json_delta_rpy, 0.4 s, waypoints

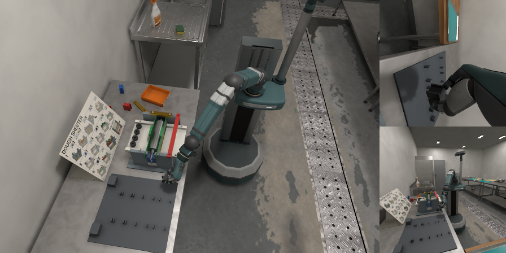R 705 -433 102, 12 -68 -72, 98 18 -1, 11, tips 15 29 124, 15 65 125, 7 45 62. Base. Camera 1241 -261 1305, -59 -7 -80, -14 99 2

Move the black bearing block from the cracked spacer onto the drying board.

{"arm": {"position": {"x": 5.1, "y": 6.6, "z": -47.3}, "rotation": {"roll": 0.0, "pitch": -0.1, "yaw": 0.3}, "grip": 0.00, "thumb": {"thumb_x": 1.2, "thumb_y": 8.7, "thumb_z": -2.6}, "index": {"index_x": 0.9, "index_y": -8.4, "index_z": -2.4}, "middle": {"middle_x": 0.0, "middle_y": 0.0, "middle_z": -0.1}}}
